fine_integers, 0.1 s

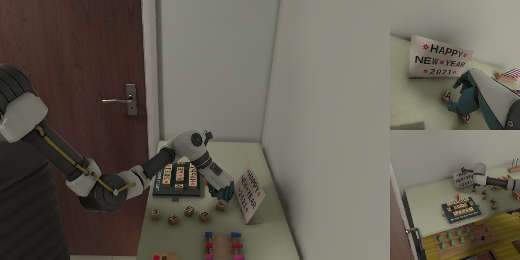R 443 -532 877, 9 1 -100, 0 -100 -1, 21, tips 15 22 124, 15 72 125, 7 44 74, -10 40 66, -21 39 59. Base. Camera -385 -855 1583, 79 41 -46, 47 -88 2
44305,-53225,87666,-31327,-50,-1483,2068,1524,2198,12428,1523,7153,12548,660,4379,7407,-1003,4028,6604,-2121,3949,5923,0,0,0

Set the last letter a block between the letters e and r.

44363,-53380,86407,-31328,-55,-1493,2155,1525,2123,12429,1517,7145,12544,658,4387,7425,-1005,4027,6606,-2094,3953,5935,-4,-2,-1
